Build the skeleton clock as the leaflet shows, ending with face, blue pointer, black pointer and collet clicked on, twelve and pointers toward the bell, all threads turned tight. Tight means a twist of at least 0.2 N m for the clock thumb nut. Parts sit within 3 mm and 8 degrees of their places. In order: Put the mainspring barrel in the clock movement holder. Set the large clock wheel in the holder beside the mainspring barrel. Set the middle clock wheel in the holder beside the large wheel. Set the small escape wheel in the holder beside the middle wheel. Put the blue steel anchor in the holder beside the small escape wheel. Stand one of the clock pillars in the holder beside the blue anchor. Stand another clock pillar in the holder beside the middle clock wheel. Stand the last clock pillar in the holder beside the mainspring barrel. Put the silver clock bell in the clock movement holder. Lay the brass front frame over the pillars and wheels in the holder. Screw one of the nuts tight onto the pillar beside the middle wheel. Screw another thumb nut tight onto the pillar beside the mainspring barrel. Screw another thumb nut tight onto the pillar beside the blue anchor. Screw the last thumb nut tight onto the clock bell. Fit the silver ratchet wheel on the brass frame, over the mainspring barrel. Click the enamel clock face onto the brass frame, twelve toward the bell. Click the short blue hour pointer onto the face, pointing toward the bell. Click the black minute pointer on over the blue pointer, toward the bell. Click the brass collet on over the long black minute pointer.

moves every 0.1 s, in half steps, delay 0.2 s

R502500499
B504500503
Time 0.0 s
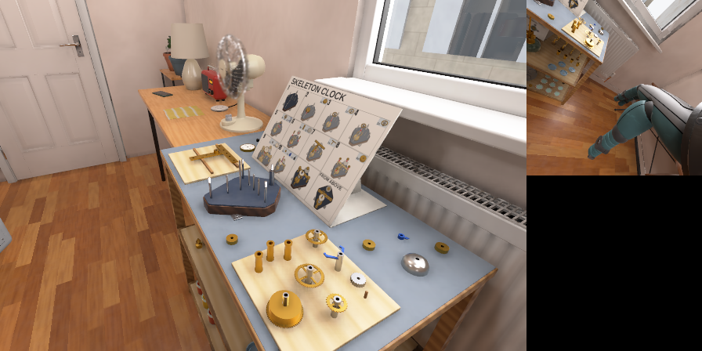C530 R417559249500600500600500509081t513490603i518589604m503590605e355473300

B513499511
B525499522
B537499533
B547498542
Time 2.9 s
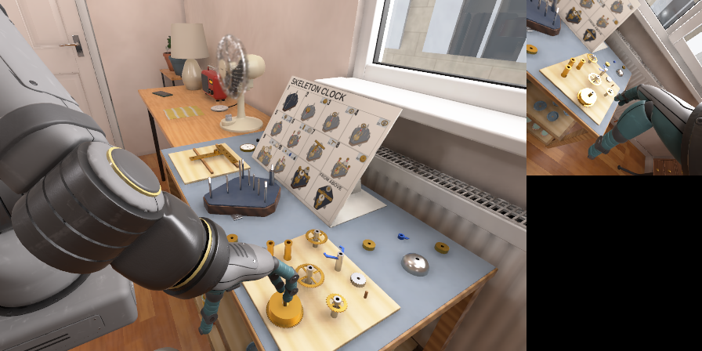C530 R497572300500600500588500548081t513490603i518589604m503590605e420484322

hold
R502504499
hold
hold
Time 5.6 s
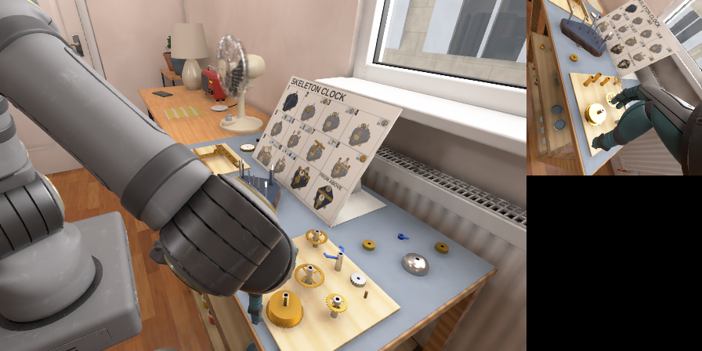C530 R504577310500600500544500590065t513501605i520579605m505578605e431495315

R522514529500452500500
R522516529500452500500
R521518527500454500500
R520518525500458500500
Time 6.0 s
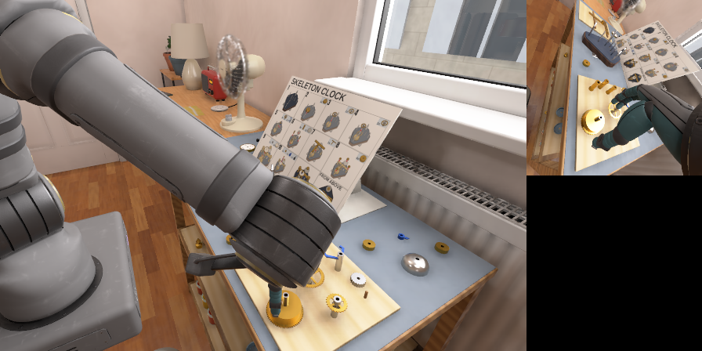C530 R508578315500600500518500598066t513500605i520579605m505579605e438498311

R517522520500464500500
R512526516500472500500
R506528510
R503524505500492500500
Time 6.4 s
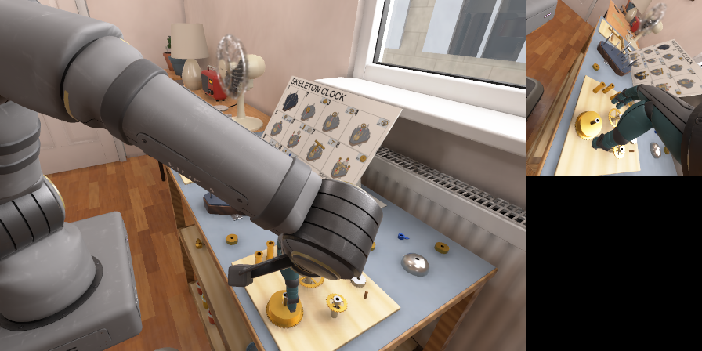C530 R511582319500600500494500600066t513500605i520579605m505579605e446502309

R501518502
R501514502
hold
hold
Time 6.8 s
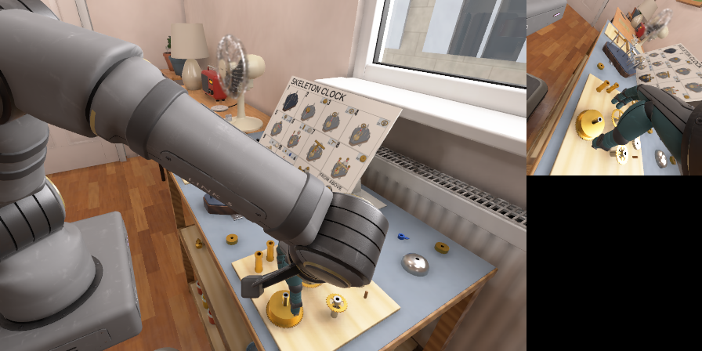C530 R512586320500600500489500599066t513500605i520579605m505579605e449505308

hold
hold
R496514500
R491528501
R491542501
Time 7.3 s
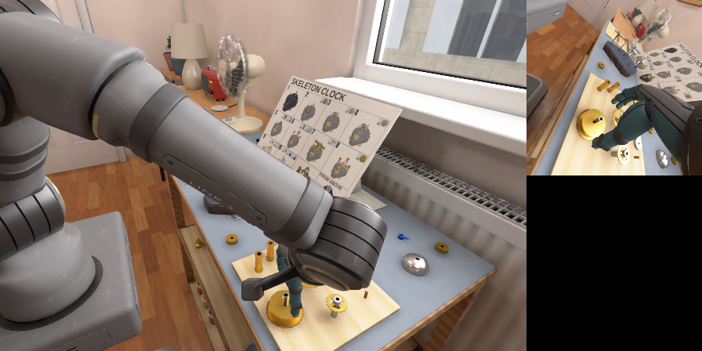C530 R512587320500600500489500599066t513500605i520579605m505579605e449505308

R496548500
R498548501
R498544501
R500534500
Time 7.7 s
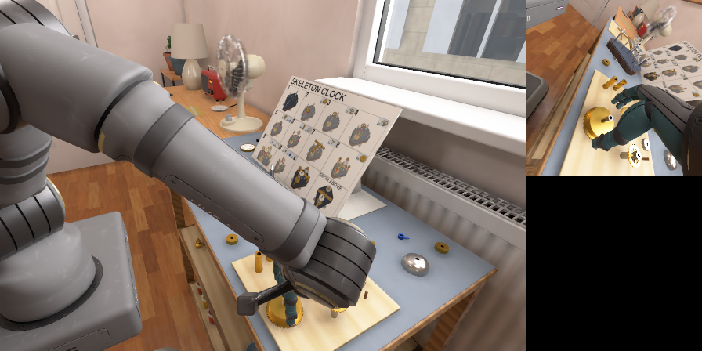C530 R510593320500600500489500599066t513500605i520579605m505579605e450506307

R500526500
R500518500
R501514502
hold
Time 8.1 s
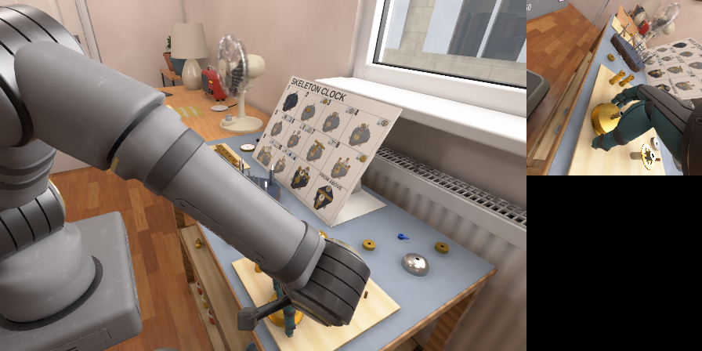C530 R510599320500600500489500599066t513500605i520579605m505579605e452508306

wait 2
R500498500
R499492498
hold
R499492498
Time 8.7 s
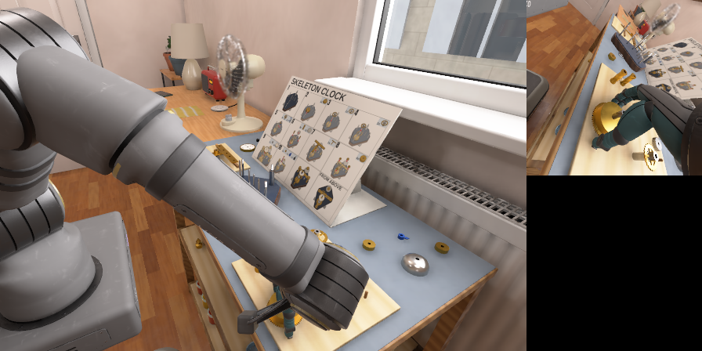C530 R510600320500600500489500599066t513500605i520579605m506578605e453509305

hold
hold
hold
Rt500501500i500496500m500497500
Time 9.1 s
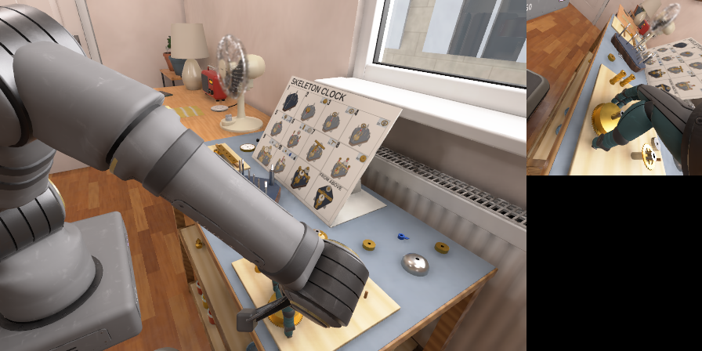C530 R510599320500600500489500599066t513500605i520579605m505579605e452508306

Rt500503500i500494500m500495500
Ri500494500m500495500
Rt500503500i500494500m500495500
Rt500503500i500494500m500495500
Rt500503500i500494500m500495500
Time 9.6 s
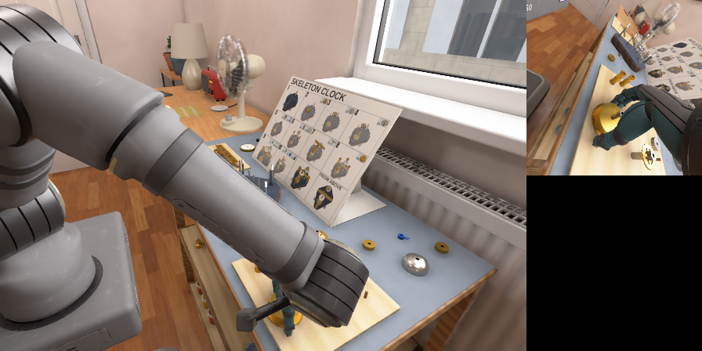C530 R510599320500600500489500599058t513503605i520573605m505574605e452508306

Rt500503500i500499500m500495500
Rt500504500i500501500m500495500
Rm500500499
Rt500503500m500501500
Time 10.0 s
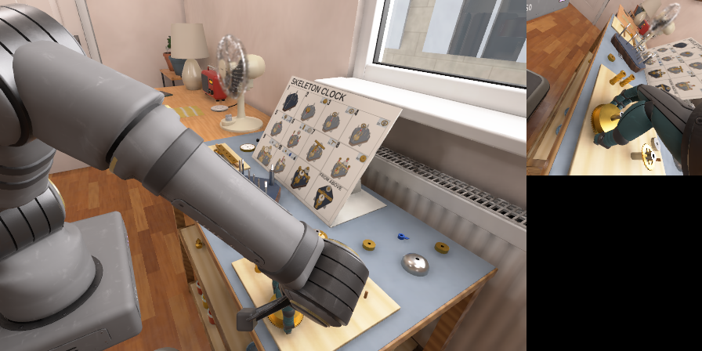C530 R510599320500600500489500599050t513506605i520569605m505569605e452508306

Rt500504500m500501500
Rt500504500
Rt500504500
Rt500501500i500499500m500499500
Rt500505499i500497500m500497499
Rt500509499i500495500m500495499
hold
Rt500510499i500495500m500494499
Rm500493499
Rt501510499
hold
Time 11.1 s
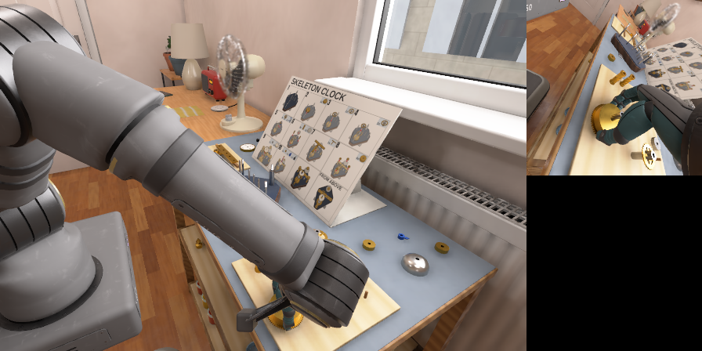C530 R510599320500600500489500599045t513511604i520567605m505570605e452508306

hold
R501488502
R501474502
R499460503
R497452507
R490444525500498500500
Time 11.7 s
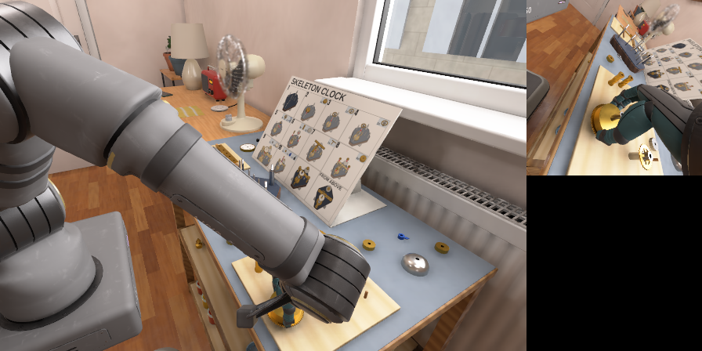C530 R510597320500600500489500599044t513511605i520567605m506568605e452508306

R481438549500496500500
R468436578501492502500
R459438598501490502500
R454444611500488500500
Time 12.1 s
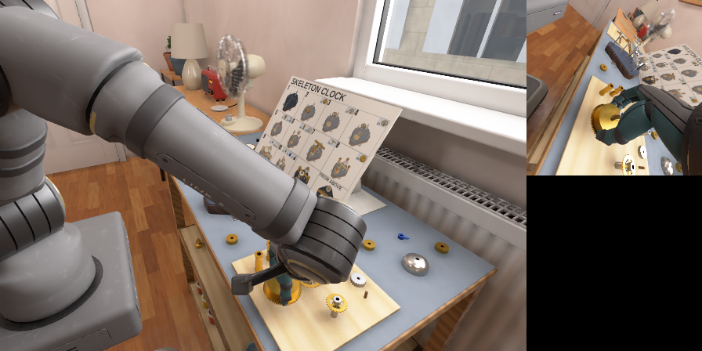C530 R508587325500600500488500599044t513511605i520567605m506568605e448504309

R452448617500488500500
R452454619500488500500
R450458620501488502500
R448464621501488502500
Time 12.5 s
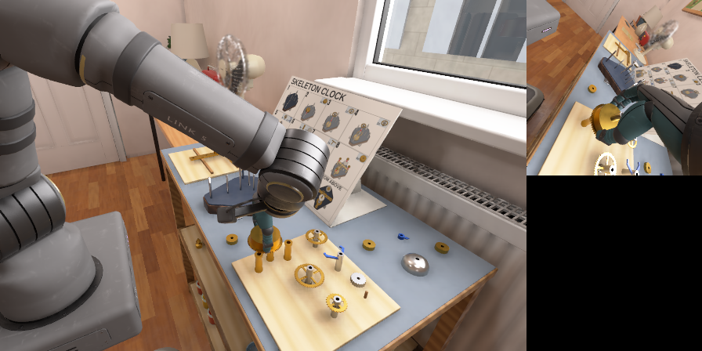C530 R501578343500600500481500598044t513511605i520567605m506568605e440497317

R449466623501488502500
R448470624500488500500
R448470624500488500500
R449474623500488500500
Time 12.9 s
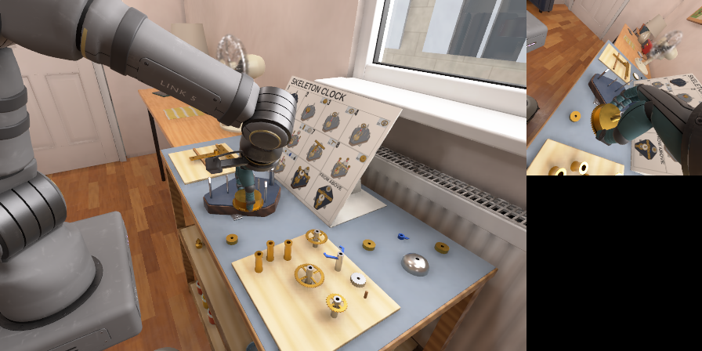C530 R492572363500600500475500597044t513511605i520567605m506568605e433494324

R450476620503488501500
R454482611503490501500
R459486598503492501500
R468494578500492500500
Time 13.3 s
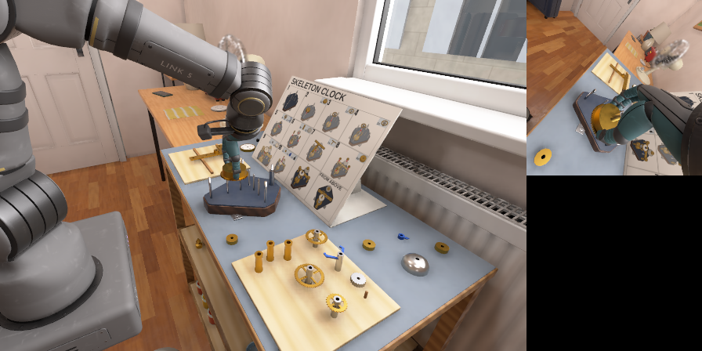C530 R484568383500600499468501595044t513511605i520567605m506568605e430493328

R476498560
R485506537
R491510520502498499500
R498510508
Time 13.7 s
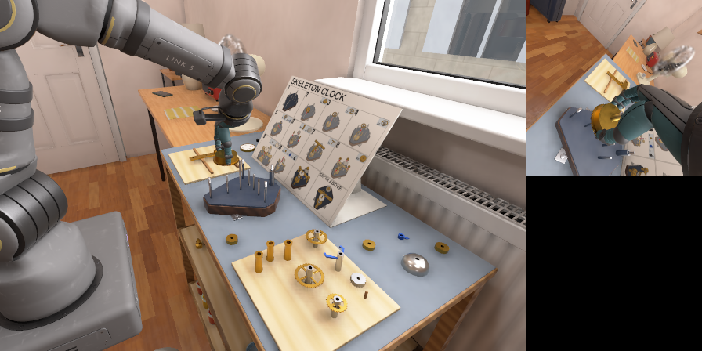C530 R478568396500600499464501593044t513511605i520567605m506568605e431494330

R499508503
hold
R502504499
hold
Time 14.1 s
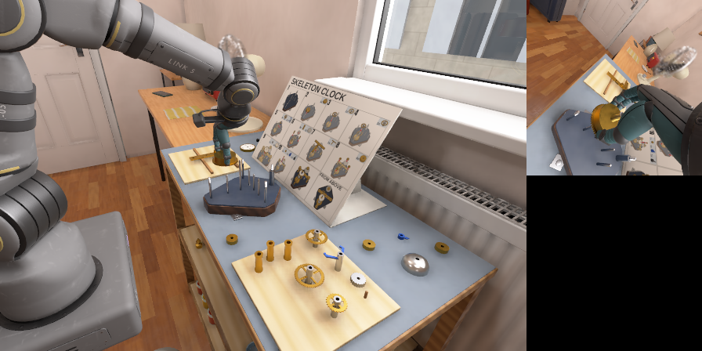C530 R478569398500600500464500593044t513511605i520567605m506568605e432494331

hold
hold
hold
R501508502
R503520505
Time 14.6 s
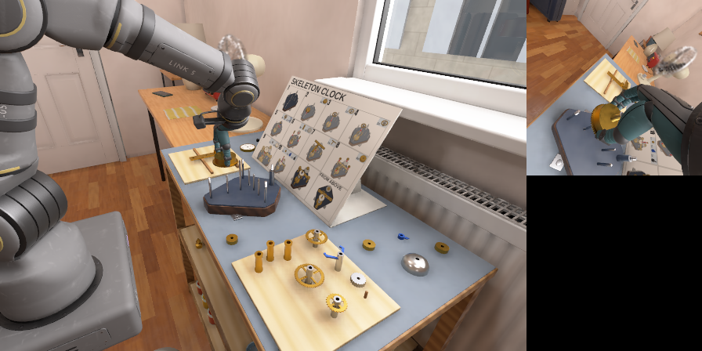C530 R478570398500600500464500593044t513511605i520567605m506568605e433494331

R503528505
R501530502
R500526500
R500520500
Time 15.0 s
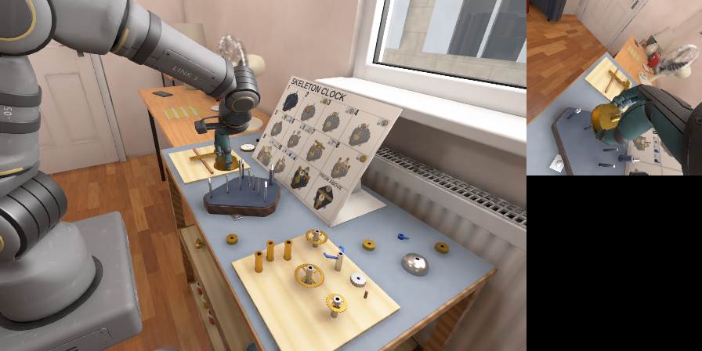C530 R478573399500600500464500593044t513511605i520567605m506568605e434495331

R502514499
R502508499
R502504499
hold
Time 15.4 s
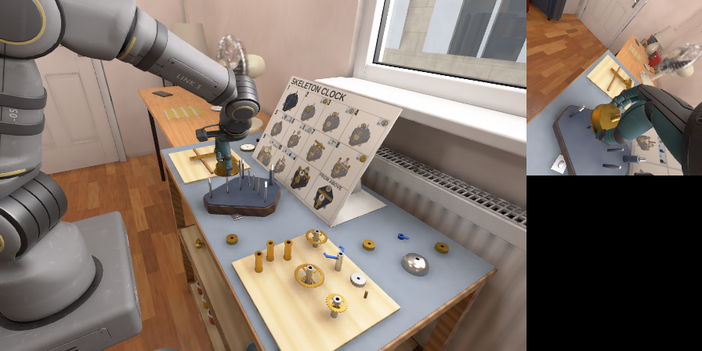C530 R478577399500600500464500593044t513511605i520567605m506568605e436495331

R500500500
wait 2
R502500499
R502502499
R502504499
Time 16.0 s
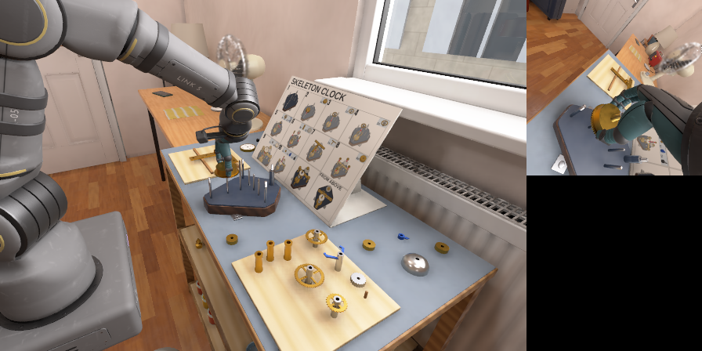C530 R478578399500600500464500593044t513511605i520567605m506568605e437496331

R500506500
R500506500
R500504500
R502504499
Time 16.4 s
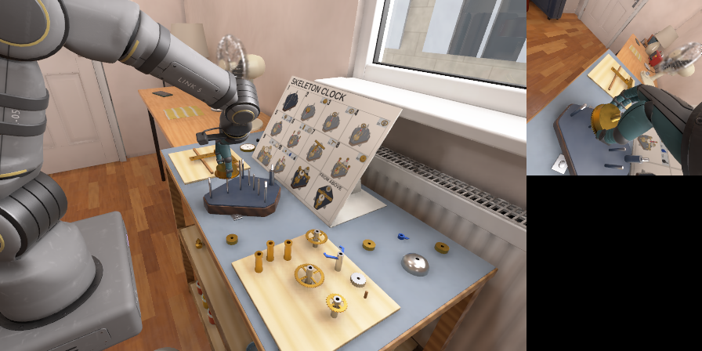C530 R478579399500600500464500593044t513511605i520567605m506568605e437496331

R502504499
hold
R500502500
hold
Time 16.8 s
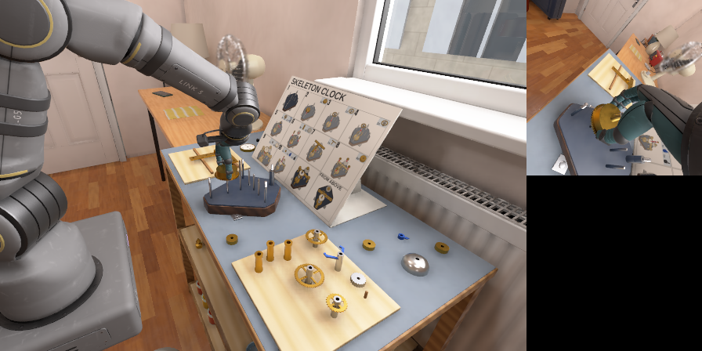C530 R478580399500600500464500593044t513511605i520567605m506568605e438496331

hold
hold
R502502499
R502506499
R501510497
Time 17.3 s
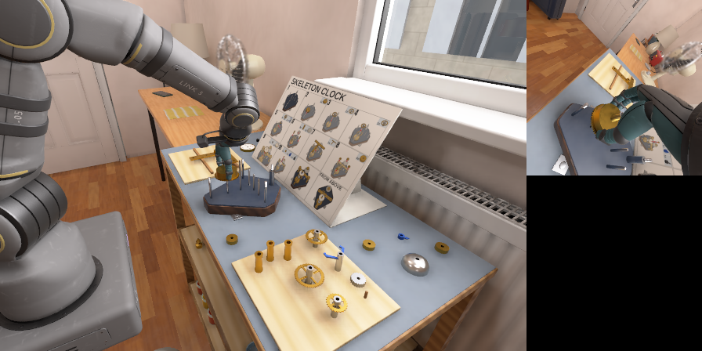C530 R478580399500600500464500593044t513511605i520567605m506568605e438496331

R501514497
R499520498
R500528500
R500536500
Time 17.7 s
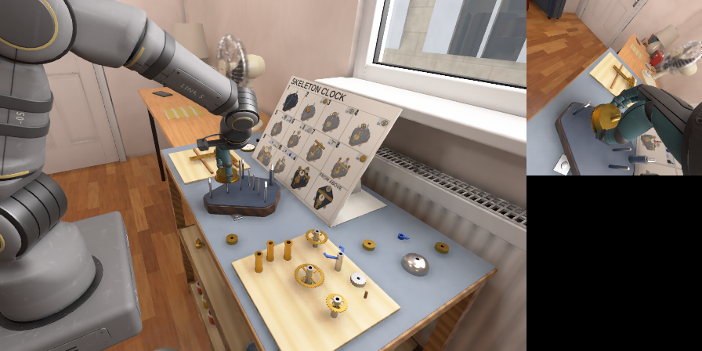C530 R478582399500600500464500593044t513511605i520568605m506568605e439496331

R502540499
R501540497
R501538497
R500528500
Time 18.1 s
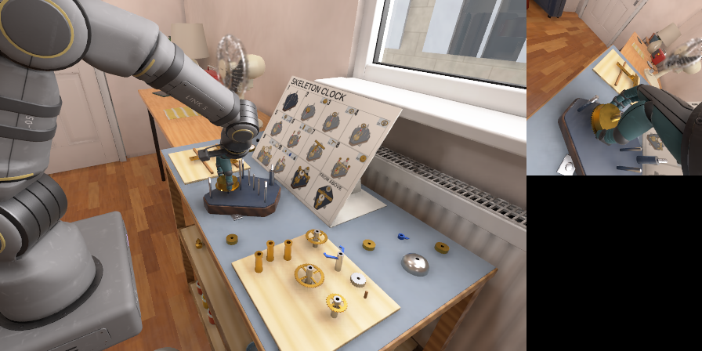C530 R478588399500600500464500593044t513511605i520567605m506568605e442498331

R500520500
hold
hold
hold
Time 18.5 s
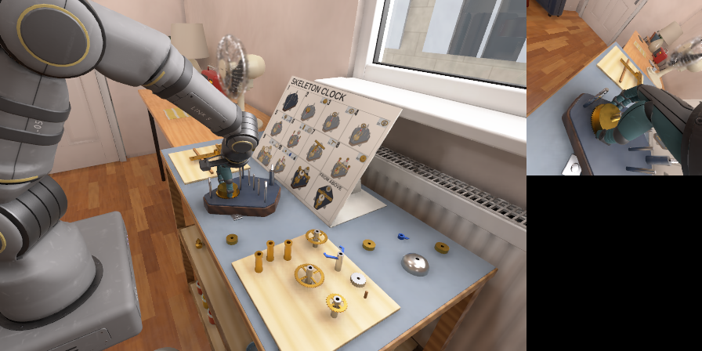C530 R478593399500600500464500593044t513511605i520568605m506568605e445500331

R502502499t500507500m500497500
Rt500502500i500499500m500499500
Rt500499500i500501500m500501500
Rt500499500i500502500m500502500
Rt500498500i500502500m500502500
Rt500498500i500503500m500503500
Rt500494500i500505500m500506500
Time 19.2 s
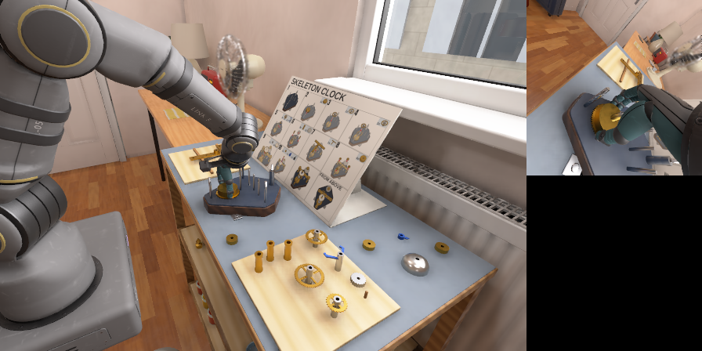C530 R478593399500600500464500593047t513510605i520569605m506569605e446500331

Rt500492500i500507500m500508500
Rt500494500i500505500m500505500
hold
hold
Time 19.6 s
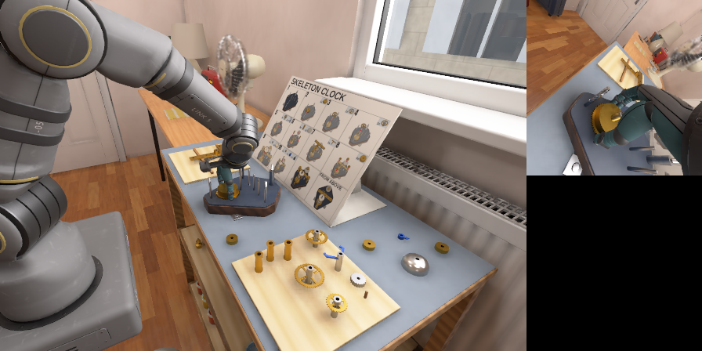C530 R478593399500600500464500593059t513504605i520575606m506576605e446500331

hold
R500498500
hold
R500496500
R500482500
R502464499
R502442499
R502432499
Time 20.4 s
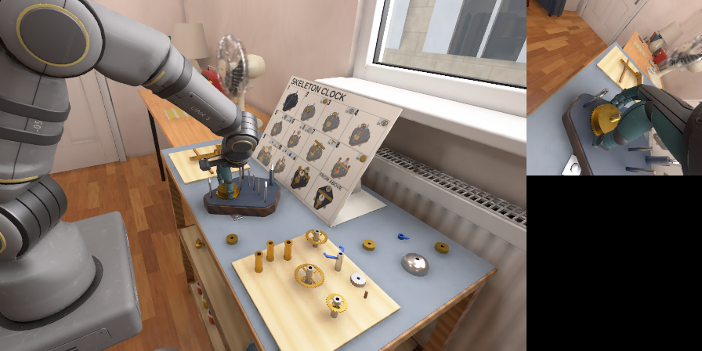C530 R478592399500600500464500593062t513502605i520576606m506577605e445500331

R502436499
R500450500
R500470500
hold
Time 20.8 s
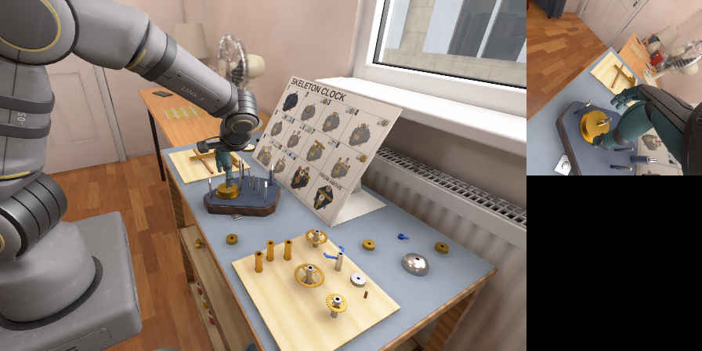C530 R478582399501600500464500593062t513502605i520576606m506577605e439497331

R502494499
hold
hold
hold
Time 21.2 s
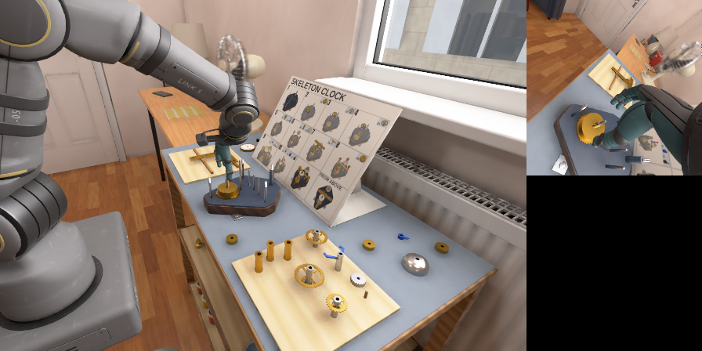C530 R478579399500600500464500593062t513502605i520576606m506577605e437496331

R502486496t500505500i500495500m500494500
R507472489t500510500i500490500m500489500
R522460467500504500500t500511500i500489500m500488500
R541458444500508500500t500510500i500489500m500488500
R558464419500510500500t500510500i500489500m500489500
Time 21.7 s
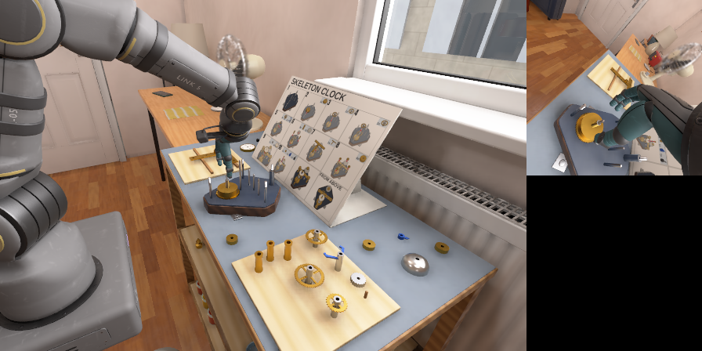C530 R479576398500600500464500593049t513508605i520570606m506570605e436495331

R569472403501512502500t500509500i500494500m500495500
R576480394500512500500t500503500i500495500m500496500
R578488391498512501500t500504500
R577494389498512501500t500503499i500496499m500497499
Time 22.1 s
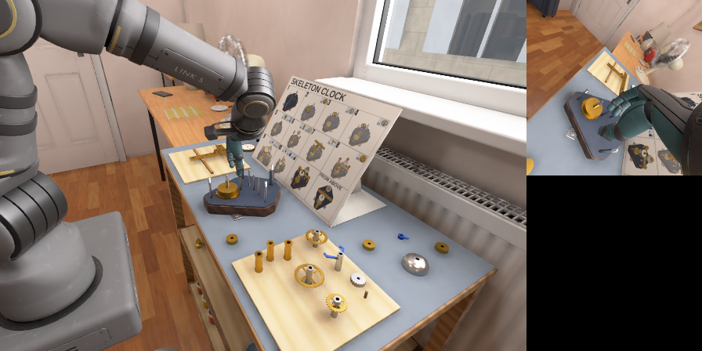C530 R488571385500600500469500595027t513519605i520559606m506559605e434494328

R579500388498512501500t500502500i500499500m500499500
R579504388500514500500e540520461
R579508388500514500500i500501500
R579514388500514500500
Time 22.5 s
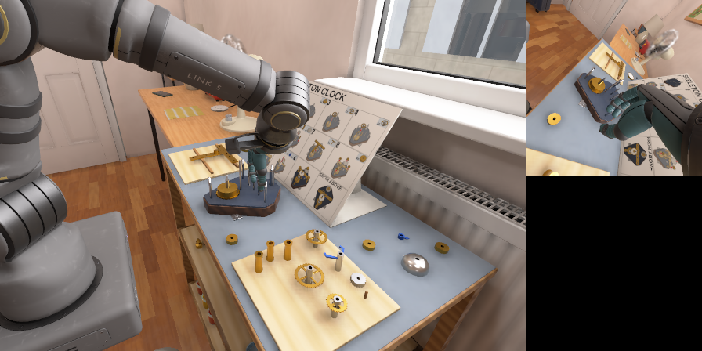C530 R501570367500600500476500597022t513521605i520556605m506557605e438496324

R577518389500512500500
R576526394500512500500
R570534400499512498500
R557544420499510498500
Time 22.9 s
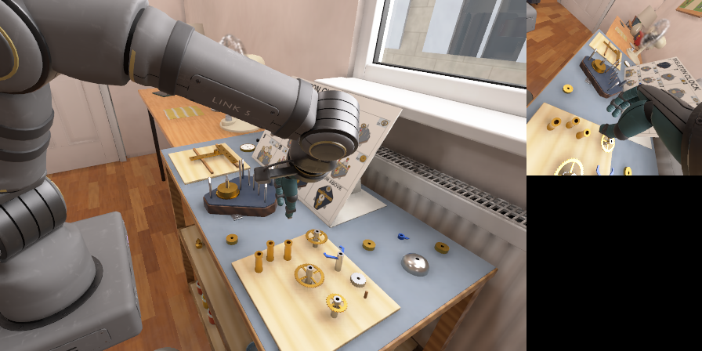C530 R513572348499600501484499599023t513521605i520557605m506557605e446501317

R542552439
R526554465
R511552484
R504540495
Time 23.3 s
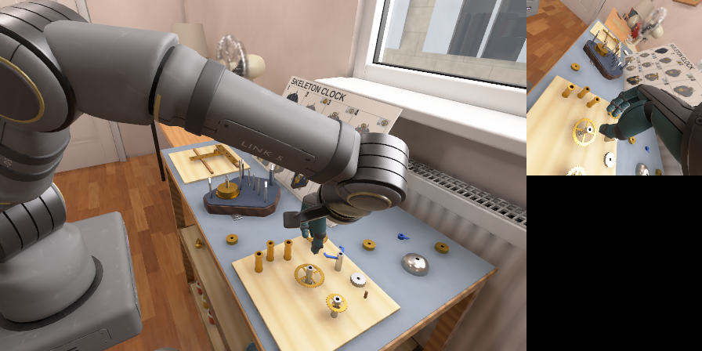C530 R522579336500600501488499599023t513521605i520557605m506557605e454507312

R500530500
R500520500
R500514500
hold
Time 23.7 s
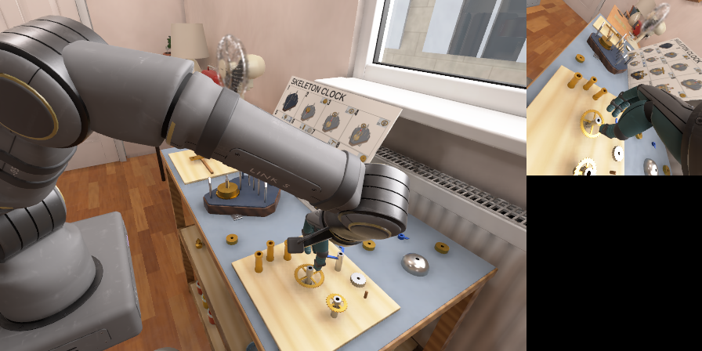C530 R523586334500600500489500599023t513521605i520557605m506557605e457510310

hold
hold
hold
R493508500
R487518498
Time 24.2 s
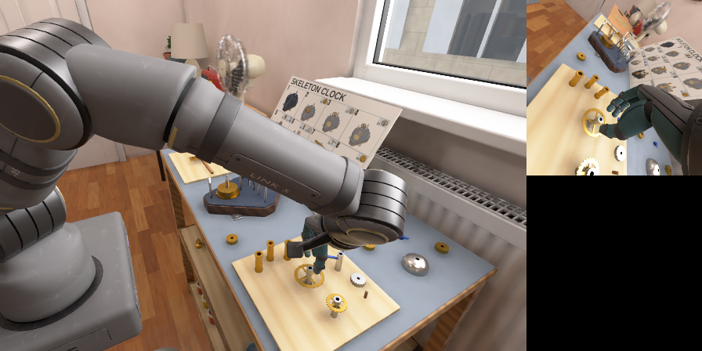C530 R523587334500600500489500599023t513521605i520557605m506557605e457511310

R490524499
R494524499
R497522499
R500518500498502501500
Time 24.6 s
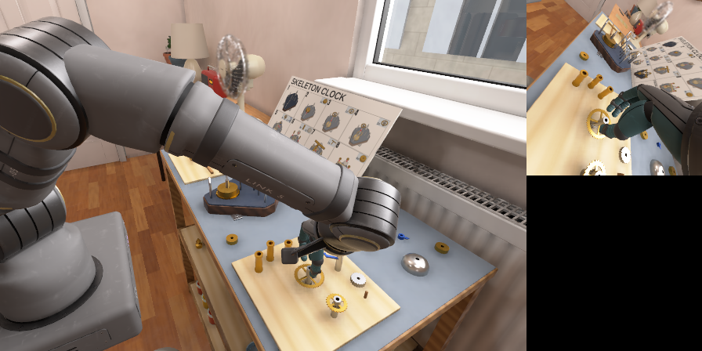C530 R522590334500600500489500599023t513521605i520557605m506557605e457511310

R500514500
R500510500
R500506500500500500500
hold
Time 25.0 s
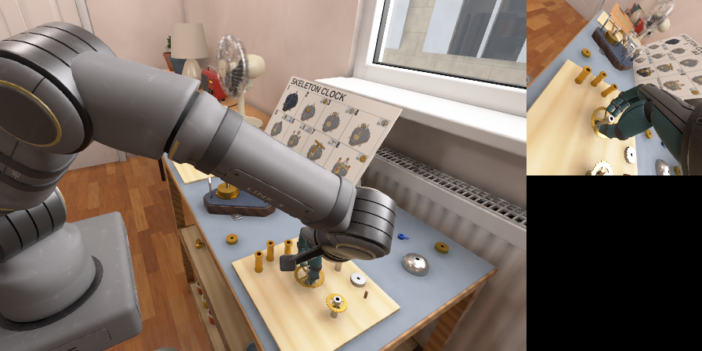C530 R522593334500600500489500599023t513521605i520557605m506557605e458511309

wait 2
Rt500506500i500495500m500495500
R501498497
Rt500506500m500495500
Rt499506500i500495500m500495500
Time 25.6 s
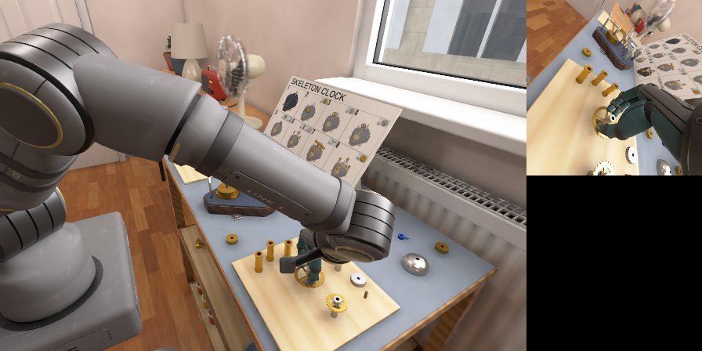C530 R522594334500600500489500599022t513522605i520556605m506556605e458512309

R500500500t499506500i500495500m500495500
Rt500506500i500495500m500495500
Rt500501500i500495500m500499500
Ri500495500
